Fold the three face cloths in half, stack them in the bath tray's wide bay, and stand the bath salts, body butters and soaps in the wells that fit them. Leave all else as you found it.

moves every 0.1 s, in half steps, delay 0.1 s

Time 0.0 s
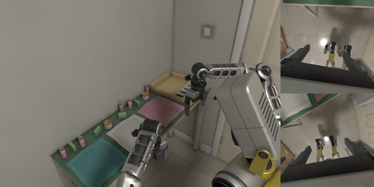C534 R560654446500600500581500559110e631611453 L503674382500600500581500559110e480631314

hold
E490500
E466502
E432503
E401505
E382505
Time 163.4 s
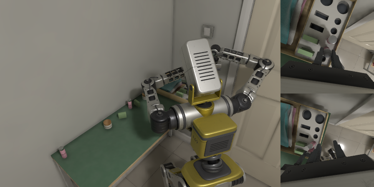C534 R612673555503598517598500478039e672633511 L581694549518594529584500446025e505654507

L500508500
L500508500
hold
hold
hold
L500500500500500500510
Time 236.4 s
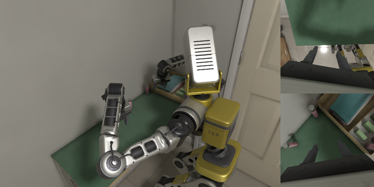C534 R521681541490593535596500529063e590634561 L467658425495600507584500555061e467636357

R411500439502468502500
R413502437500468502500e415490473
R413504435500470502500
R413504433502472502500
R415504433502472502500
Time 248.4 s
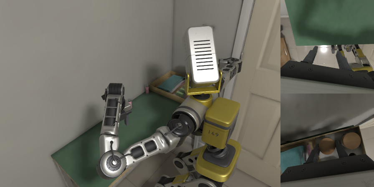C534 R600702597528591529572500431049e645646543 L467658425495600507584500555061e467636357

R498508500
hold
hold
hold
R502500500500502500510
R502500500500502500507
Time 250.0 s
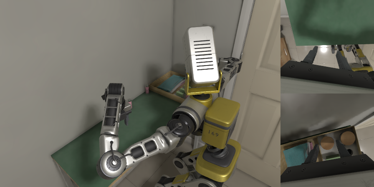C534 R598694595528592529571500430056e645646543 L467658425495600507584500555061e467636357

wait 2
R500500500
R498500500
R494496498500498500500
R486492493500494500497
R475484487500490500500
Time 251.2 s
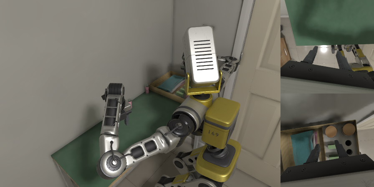C534 R585686589523592532581500442049e640644547 L467658425495600507584500555061e467636357

R433488476498464500500
R439492481498464500497
R443494483498466500500
R445494485500466500500
R447494485500464500500
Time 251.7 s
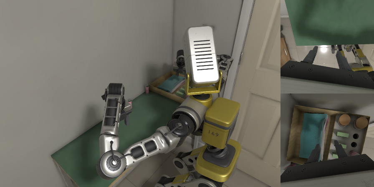C534 R568682583512593536595499470046e632643552 L467658425495600507584500555061e467636357

R451494487498464500500e480488509
R451496487498466502500e479486509 Le498504504
R450496489500466502496
R450496489500466500500
R448496489498466500500
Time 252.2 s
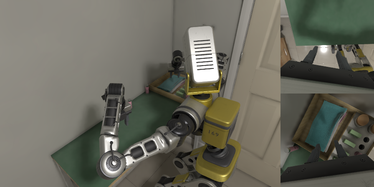C534 R554681580499593537600500503042e626640555 L467658425495600507584500555061e467636357

R446500489498466500500
R444500489500464500500
R440498491500464500500
R435500489500466500497
R427500486500466500497
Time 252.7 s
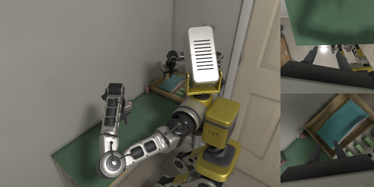C534 R539681577488593534594499535042e617639558 L467658425495600507584500555061e467636357

R419500484500464500500
R417500486500466502500
R421500488500468502500e440490507
R432500496500470500500e450488503
R446502507500474500500
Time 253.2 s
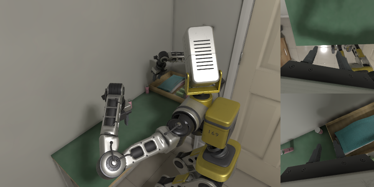C534 R518681573478593528578499563039e602637561 L467658425495600507584500555061e467636357

R457510516500482500500
R467520522500488500500
R475530521
R481534517500498502500
R487530513
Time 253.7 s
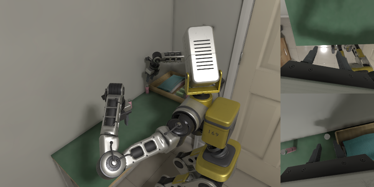C534 R507685577474594524567499574039e593637562 L467658425495600507584500555061e467636357

R491524510
R494516506
R496510504
hold
hold
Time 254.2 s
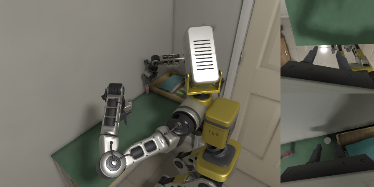C534 R504690579474593524567500574039e591639562 L467658425495600507584500555061e467636357

R500500500
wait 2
R500504502
R498510504
R494522508
R491530510
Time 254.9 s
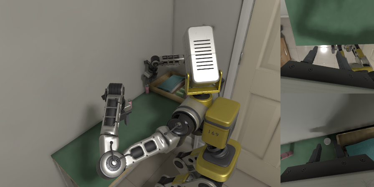C534 R504692580473593524567500574039e591640562 L467658425495600507584500555061e467636357

R494532508
R494530506
R496526504
R498522502
R500514500500502500500
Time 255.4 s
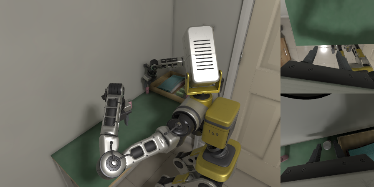C534 R502701582474593524567500574039e588643562 L467658425495600507584500555061e467636357

R500508500
hold
hold
R500500500500500500494
hold
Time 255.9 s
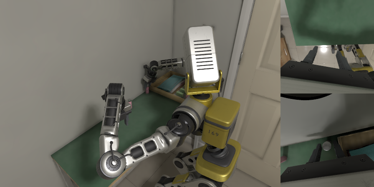C534 R502702582474593525568500573036e588644562 L467658425495600507584500555061e467636357

R500500500500500500494
hold
R500500500500500500494
hold
hold
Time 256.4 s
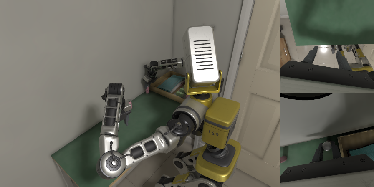C534 R502702582474593525568500573025e588644562 L467658425495600507584500555061e467636357

hold
R500492500500500500494
R500482500
R502466498
R506454496
R521440489500504500500
R537434482500510500500
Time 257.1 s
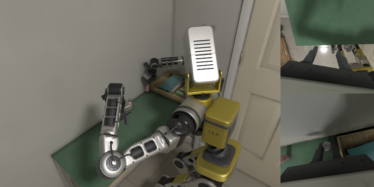C534 R503695581474593525568500573025e589641562 L467658425495600507584500555061e467636357

R555444479500516500500
R567458478498522500500
R567474484498528500500
R561486489500532498500
R556494495500536498500e532494496
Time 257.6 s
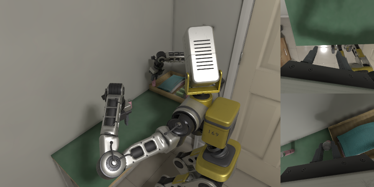C534 R517682576478593528579500561025e601637561 L467658425495600507584500555061e467636357

R554494497500536500500e534490494
R554494499500534500500e534496494
R554496501500534500500
R554496503498534500500
R554496503498534498500
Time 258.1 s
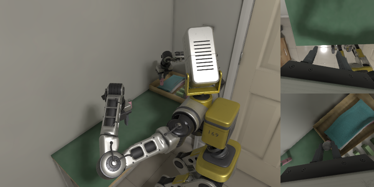C534 R534680576489593535596500529025e612637560 L467658425495600507584500555061e467636357

R554498503500534498500
R554498503500536500500
R556498503500536500500
R556498503500534500500
R556500501500534500500
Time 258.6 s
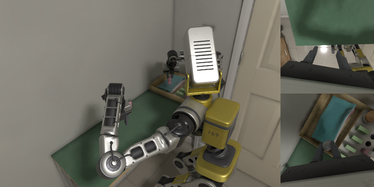C534 R547680576500593536600500500025e619638558 L467658425495600507584500555061e467636357

R558500501500534498500
R558500501500534498500
R558500503500534500500
R558500505500534500500
R556502505500534500500
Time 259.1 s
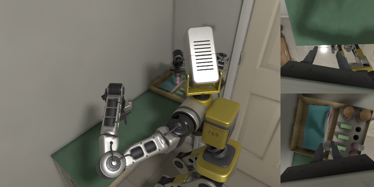C534 R564680577512593534594500465025e629641554 L467658425495600507584500555061e467636357

R556502505500536500500
R558502503500536498500
R560500501500534498500
R562500499500534500500
R562502497500534500500
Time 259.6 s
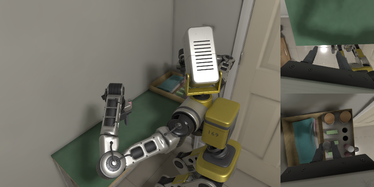C534 R580680578523593528578500437025e638644549 L467658425495600507584500555061e467636357

R560502493498532500500
R559504489500528500500
R557506485500526500500e538502470
R555512481500524498500e540496466
R549518481500520498500e538492466
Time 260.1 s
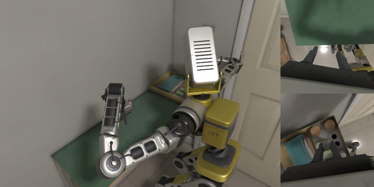C534 R595681576529593521559500419025e646646542 L467658425495600507584500555061e467636357

R535524488500514500500e527492473
R518528495500508500500e517490483
R508530500e509492490
R504526500e504496492
R502518500e502498494
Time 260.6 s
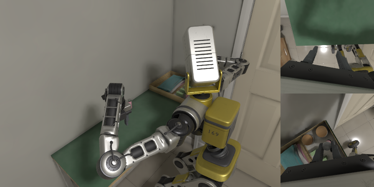C534 R603688573532593518549500413025e652644536 L467658425495600507584500555061e467636357

R500510500
hold
R498502500
hold
hold
